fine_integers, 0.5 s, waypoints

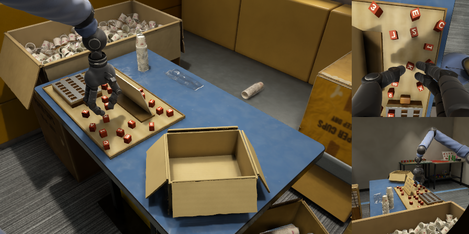R 410 -714 832, -2 2 -100, -78 63 2, 23, tips 0 -24 177, 15 22 178, -15 22 178. Base. Camera -432 -1117 1492, 77 13 -62, 16 -99 0
40970,-71395,83226,13560,-28250,-363,2326,0,-2367,17683,1517,2225,17778,-1517,2192,17810,0,0,0

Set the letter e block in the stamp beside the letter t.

31867,-81629,81395,13971,-28008,-227,2350,0,-2446,17667,1517,2237,17773,-1517,2202,17782,-2,7,-2
